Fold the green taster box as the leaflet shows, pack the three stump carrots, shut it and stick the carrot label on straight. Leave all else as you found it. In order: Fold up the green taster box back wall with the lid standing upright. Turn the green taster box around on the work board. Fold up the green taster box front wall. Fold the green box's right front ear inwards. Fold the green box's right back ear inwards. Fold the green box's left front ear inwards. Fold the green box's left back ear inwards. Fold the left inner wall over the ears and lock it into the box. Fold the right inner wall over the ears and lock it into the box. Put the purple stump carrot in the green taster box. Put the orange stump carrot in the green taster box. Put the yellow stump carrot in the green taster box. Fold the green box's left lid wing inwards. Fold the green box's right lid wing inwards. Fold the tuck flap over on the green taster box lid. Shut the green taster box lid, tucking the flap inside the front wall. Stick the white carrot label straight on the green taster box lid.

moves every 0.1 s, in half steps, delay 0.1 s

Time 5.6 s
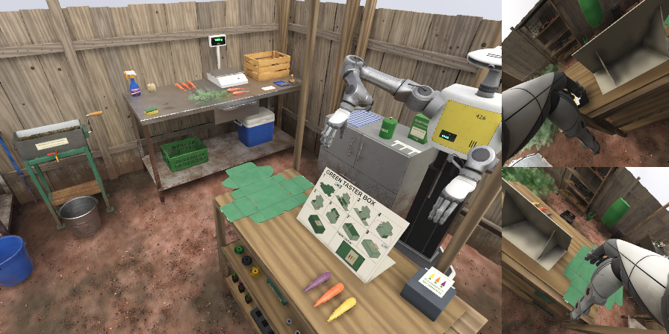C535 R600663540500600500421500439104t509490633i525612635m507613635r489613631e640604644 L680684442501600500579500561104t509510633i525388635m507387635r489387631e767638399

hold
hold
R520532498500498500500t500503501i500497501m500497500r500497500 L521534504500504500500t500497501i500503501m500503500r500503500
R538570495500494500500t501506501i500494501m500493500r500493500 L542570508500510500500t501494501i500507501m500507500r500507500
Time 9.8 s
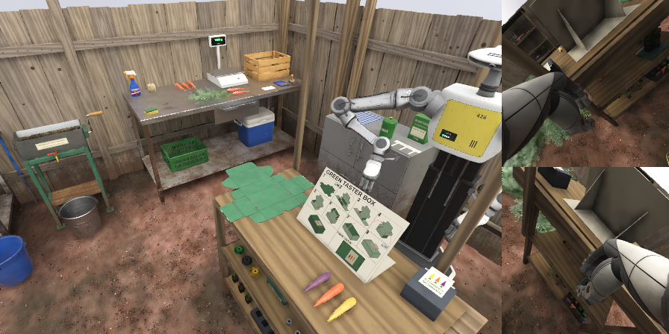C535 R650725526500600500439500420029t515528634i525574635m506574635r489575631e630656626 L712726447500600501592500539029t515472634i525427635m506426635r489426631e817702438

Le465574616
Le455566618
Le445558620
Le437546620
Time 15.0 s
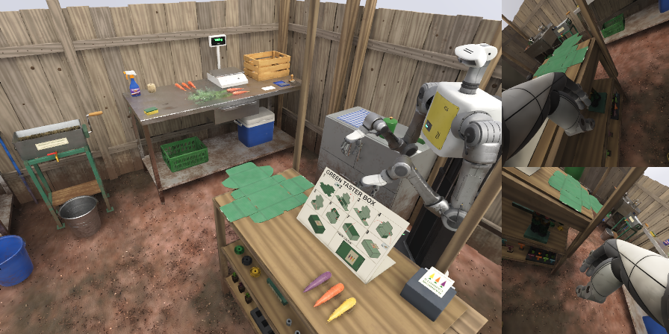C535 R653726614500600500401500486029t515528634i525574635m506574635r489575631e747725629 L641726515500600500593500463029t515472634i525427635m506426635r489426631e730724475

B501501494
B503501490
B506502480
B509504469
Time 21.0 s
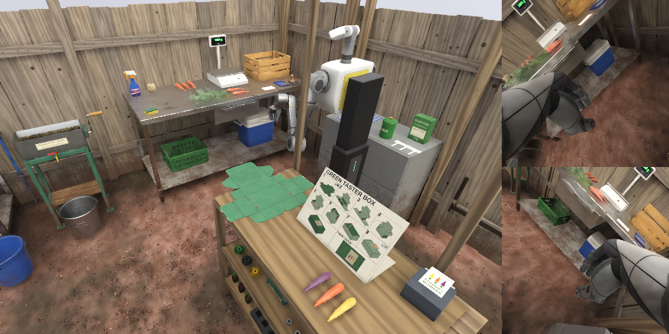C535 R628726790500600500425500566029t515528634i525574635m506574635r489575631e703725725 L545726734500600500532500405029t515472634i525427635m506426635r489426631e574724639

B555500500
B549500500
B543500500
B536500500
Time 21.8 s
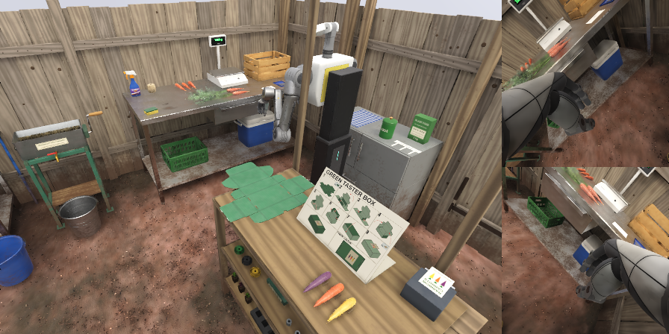C535 R609726818500600500425500566029t515528634i525574635m506574635r489575631e683725755 L526726763500600500532500405029t515472634i525427635m506426635r489426631e554724669

B504500506
B508499515
B515499526
B521500536
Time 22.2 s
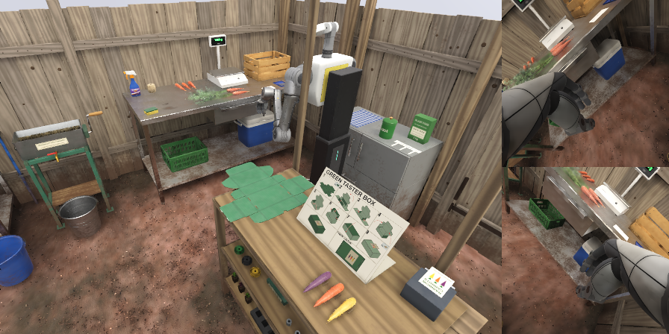C535 R605725819500600501423499564029t515528634i525574635m506574635r489575631e680725759 L524725761500600500535500406029t515472634i525427635m506426635r489426631e553724670

B527501546
B532501555
B536501562
B539501567
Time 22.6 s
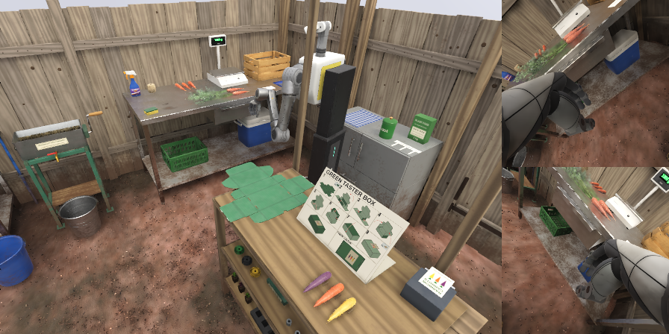C535 R581726825500600500415500552029t515528634i525574635m506574635r489575631e666725774 L508726756500600500548500412029t515472634i525427635m506426635r489426631e551724670

B542501573
B545501577
B547502581
B548502582
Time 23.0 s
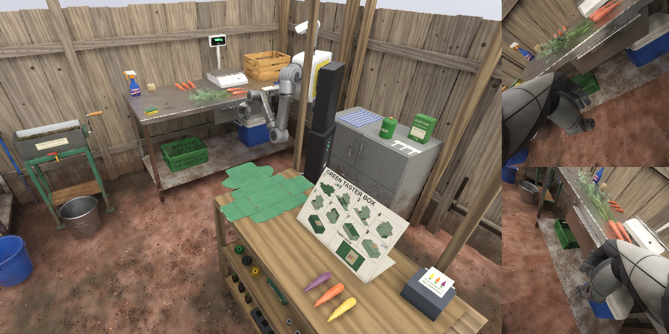C535 R544726826500600500405500532029t515528634i525574635m506574635r489575631e638725794 L488726743500600500566500425029t515472634i525427635m506426635r489426631e548724668

B548502583
B547502581
B545502579
B544502576
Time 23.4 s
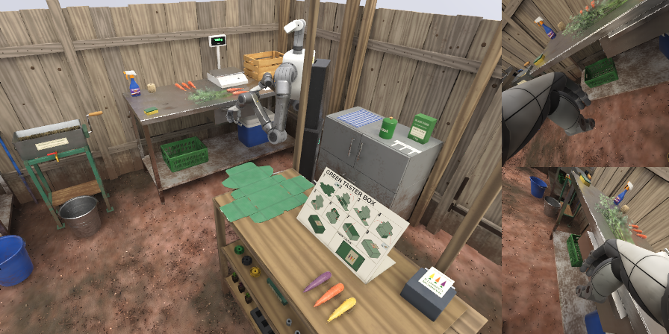C535 R503726818500600500400500508029t515528634i525574635m506574635r489575631e603725810 L469726724500600500582500443029t515472634i525427635m506426635r489426631e546724665

B541501571
B538501565
B534501558
B529501549
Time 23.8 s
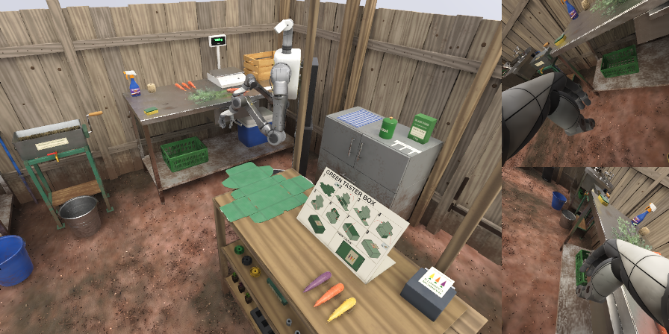C535 R471726803500600500401500488029t515528634i525574635m506574635r489575631e569725816 L457726704500600500592500461029t515472634i525427635m506426635r489426631e544724663

B523500541
B518500532
B512500521
B506500511
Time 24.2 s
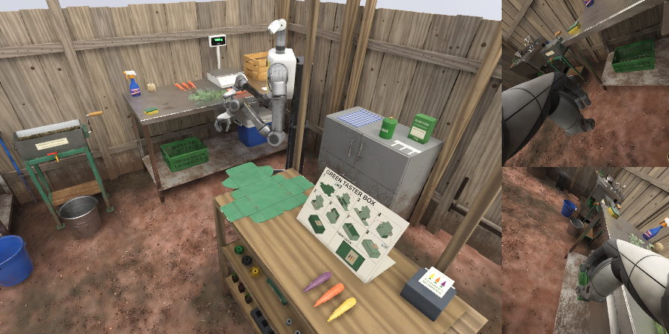C535 R455726792500600500403500477029t515528634i525574635m506574635r489575631e549725816 L453726692500600500596500471029t515472634i525427635m506426635r489426631e544724661

B504499505
B509499508
B519500517
B529500527
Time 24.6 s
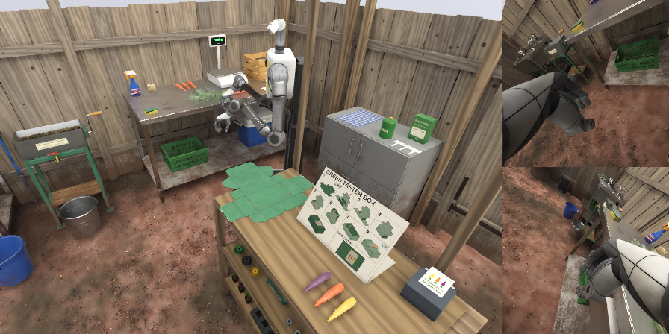C535 R452725790499600500403499474029t515528634i525574635m506574635r489575631e544725816 L452725690499600500597500474029t515472634i525427635m506426635r489426631e543724661

B537499535
B545499542
B551500548
B557501554
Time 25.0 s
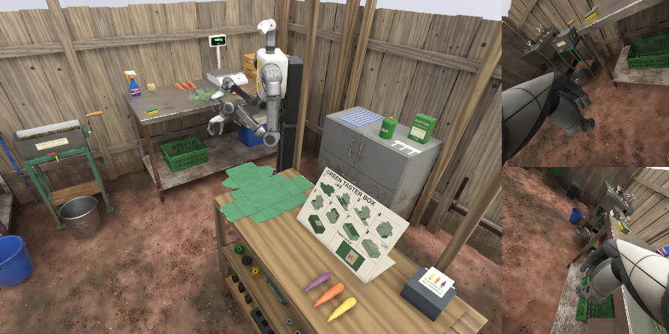C535 R429726778500600500407500464029t515528634i525574635m506574635r489575631e522725814 L440726678500600500599500485029t515472634i525427635m506426635r489426631e536724659

B560501557
B563501559
B564501561
B564501561
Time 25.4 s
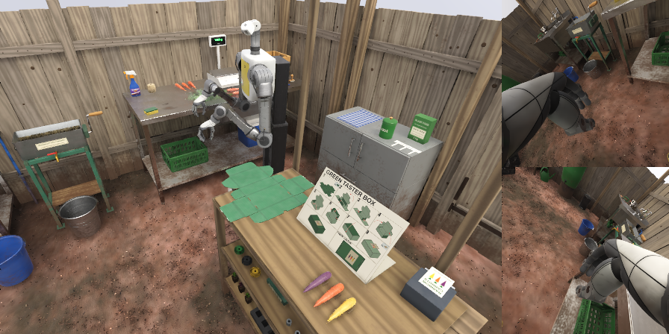C535 R399726754500600500414500448029t515528634i525574635m506574635r489575631e485725806 L426726658500600500600500502029t515472634i525427635m506426635r489426631e524724655

B563500559
B559500555
B554500551
B548500545
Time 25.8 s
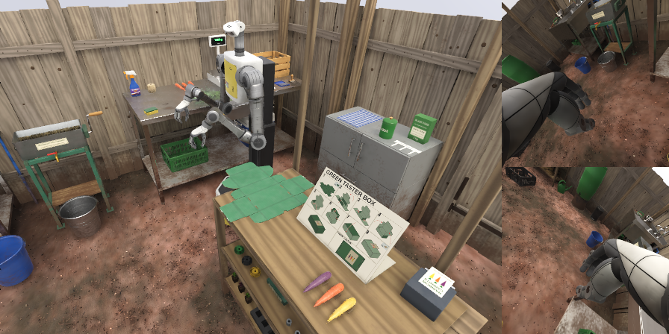C535 R372726725500600500424500435029t515528634i525574635m506574635r489575631e448725791 L416726635500600500598500519029t515472634i525427635m506426635r489426631e513724649

B541500539
B533500531
B523500523
B514499513
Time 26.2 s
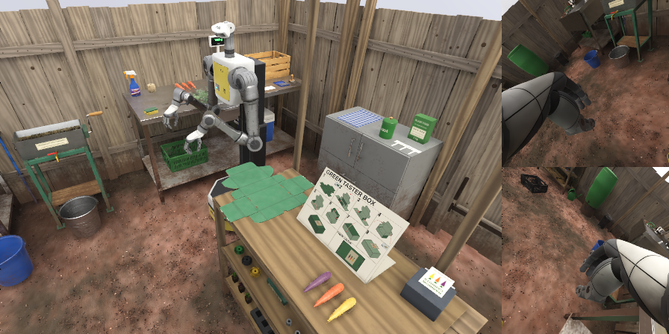C535 R359726705500600500432500427029t515528634i525574635m506574635r489575631e425725777 L412726620500600500596500529029t515472634i525427635m506426635r489426631e506724644

hold
hold
hold
hold
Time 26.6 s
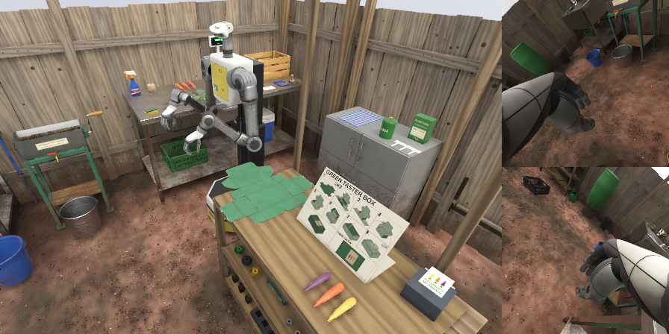C535 R358725703500600500433500426029t515528634i525574635m506574635r489575631e421725774 L412726619500600500595500531029t515472634i525427635m506426635r489426631e505724643

hold
B501500500
B505500500
B512499501
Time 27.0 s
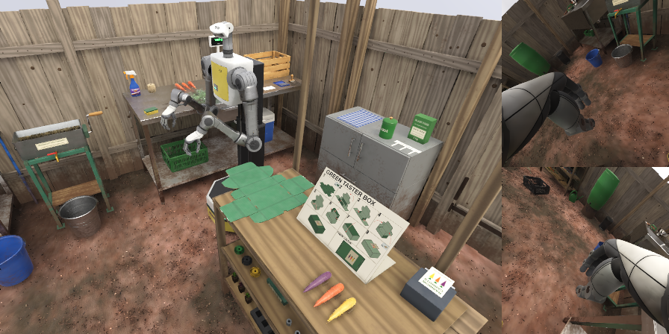C535 R357726702500600500433500426029t515528634i525574635m506574635r489575631e420725774 L411726618500600500595500531029t515472634i525427635m506426635r489426631e504724643

B521498501
B529497502
B537497502
B543497503
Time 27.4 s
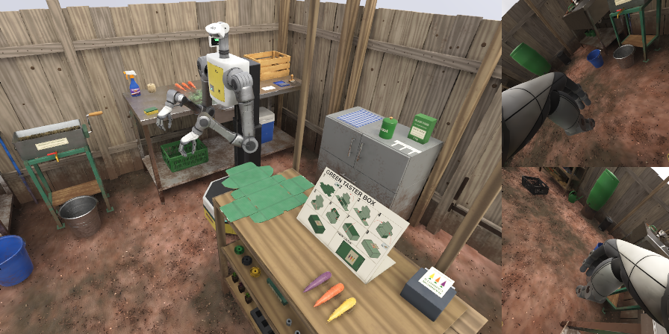C535 R349725697500600500433500426029t515528634i525574635m506574635r489575631e413725770 L403726614500600500595500531029t515472634i525427635m506426635r489426631e497724639

B550496503
B555496503
B559496503
B562495503
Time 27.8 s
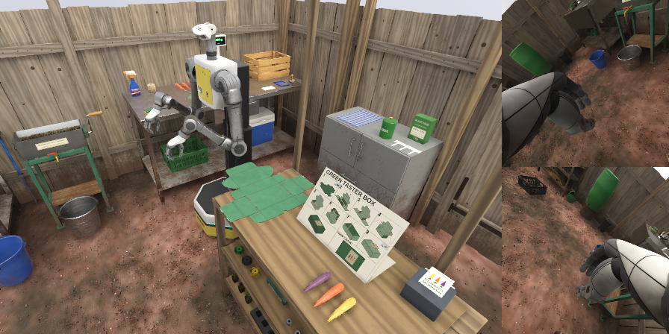C535 R330725686500600500434500425029t515528634i525574635m506574635r489575631e395725760 L385726602500600500595500532029t515472634i525427635m506426635r489426631e480724630

B565495504
B567495504
B568495504
B567495504
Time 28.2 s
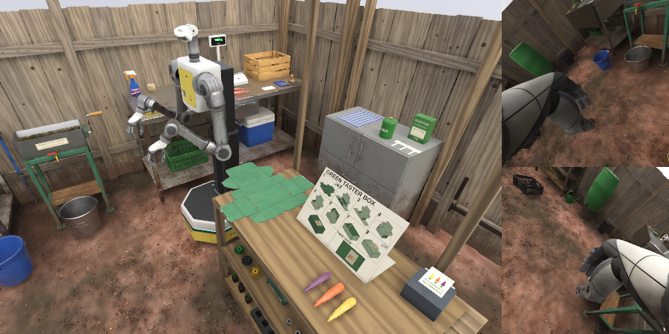C535 R306726671500600500435500424029t515528634i525574635m506574635r489575631e370725746 L362726588500600500594500533029t515472634i525427635m506426635r489426631e457724617

B565495504
B562495504
B559495503
B556496503
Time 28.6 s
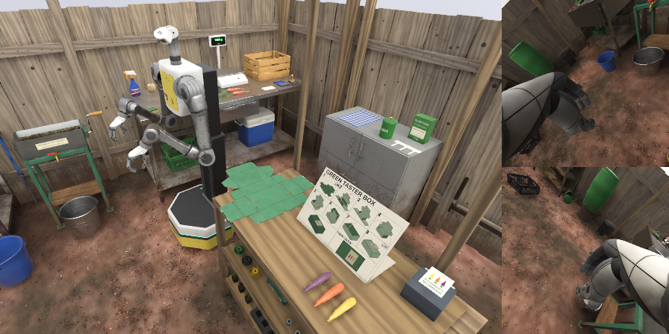C535 R282726656500600500435500424029t515528634i525574635m506574635r489575631e346725731 L339726574500600500594500534029t515472634i525427635m506426635r489426631e434724603

B551496503
B544496503
B537497502
B530498501
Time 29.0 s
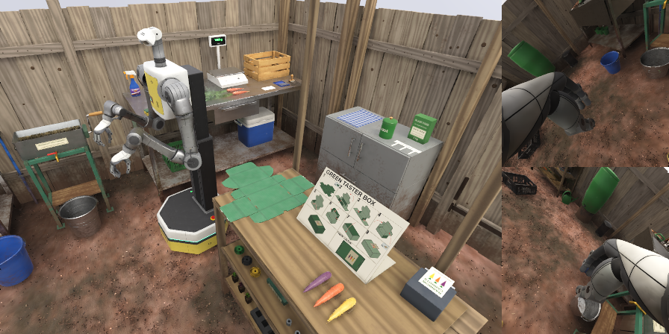C535 R264726644500600500436500423029t515528634i525574635m506574635r489575631e326725720 L322726562500600500594500535029t515472634i525427635m506426635r489426631e416724593

B523498501
B514499501
B506500501
B503499504
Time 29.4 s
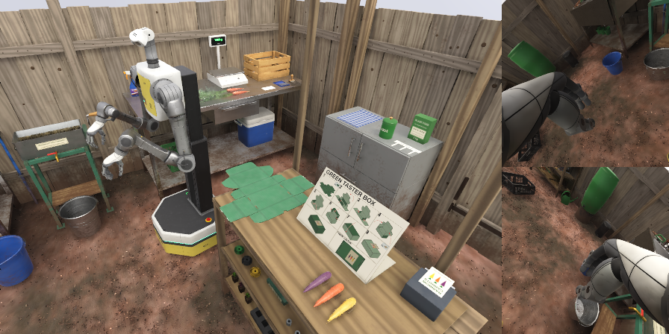C535 R257726639500600500436500423029t515528634i525574635m506574635r489575631e318725714 L315726558500600500594500535029t515472634i525427635m506426635r489426631e407724588

B506497510
B512496519
B517495527
B522493535
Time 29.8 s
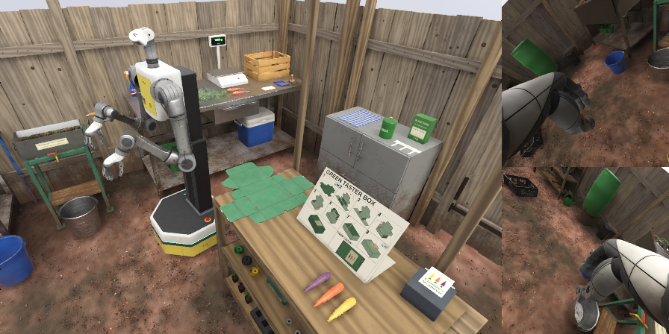C535 R255725634500600500439499420029t515528634i525574635m506574635r489575631e313725712 L317725555500600500592500539029t515472634i525427635m506426635r489426631e407724588

B527491543
B532490551
B535489557
B539488563
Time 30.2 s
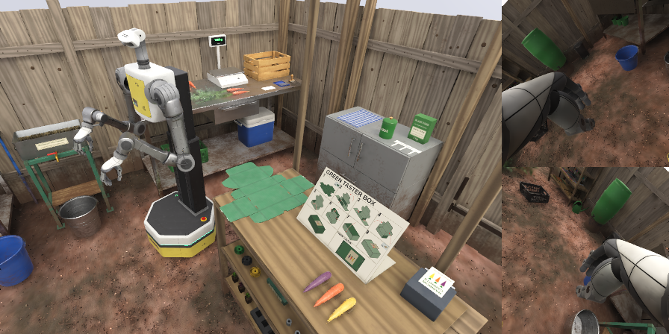C535 R248726614500600500451500413029t515528634i525574635m506574635r489575631e296725700 L319726544500600500586500551029t515472634i525427635m506426635r489426631e404724588

B543488568
B546487573
B549486577
B550486581
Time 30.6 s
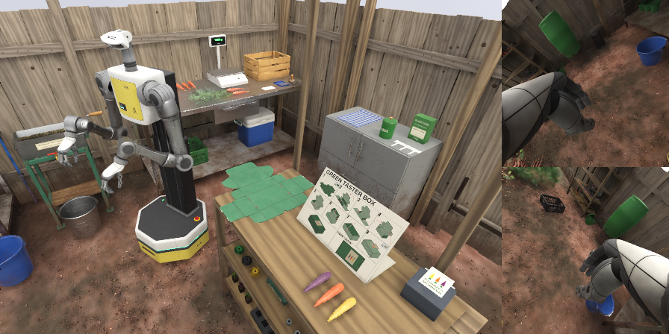C535 R242726582500600500469500405029t515528634i525574635m506574635r489575631e273725677 L326726528500600500574500567029t515472634i525427635m506426635r489426631e401724589

B552486583
B553485585
B553485585
B553486584
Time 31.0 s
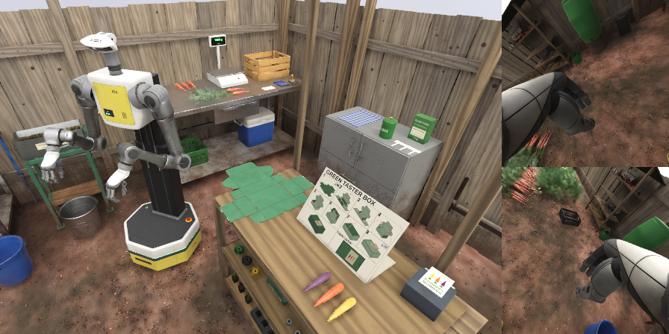C535 R244726543500600500494500400029t515528634i525574635m506574635r489575631e251725643 L339726511500600500555500583029t515472634i525427635m506426635r489426631e397724589

B553486584
B552486582
B550486580
B547486576
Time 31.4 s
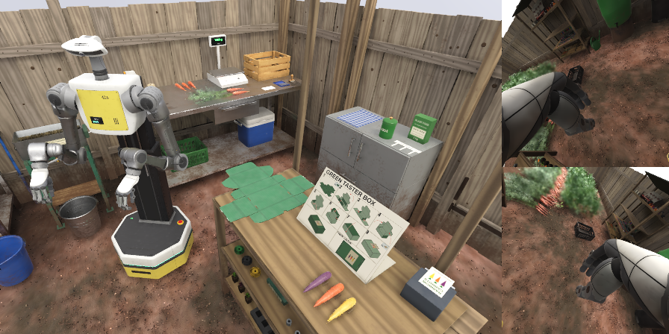C535 R256726506500600500518500402029t515528634i525574635m506574635r489575631e239725604 L356726498500600500533500594029t515472634i525427635m506426635r489426631e393724587

B545487572
B541488566
B538489561
B534489555
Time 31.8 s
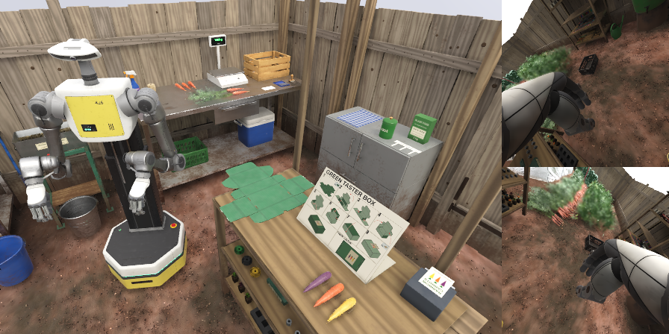C535 R273726478500600500538500408029t515528634i525574635m506574635r489575631e235725569 L372726491500600500513500599029t515472634i525427635m506426635r489426631e390724586

L501498504 B530490548
B525492540
B521494533
B515495525
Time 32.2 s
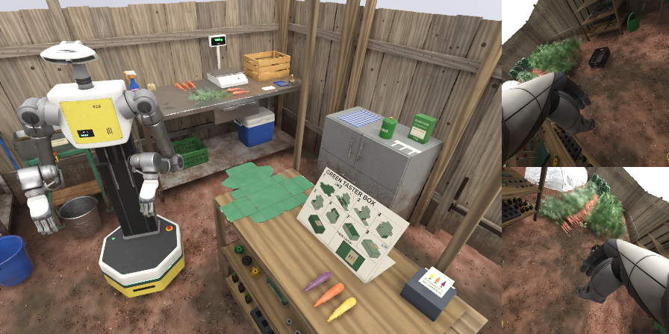C535 R287726461500600500550500413029t515528634i525574635m506574635r489575631e237725546 L383726488500600500500500600029t515472634i525427635m506426635r489426631e388724584

B510496517
B505498508
B502499504
B503498507
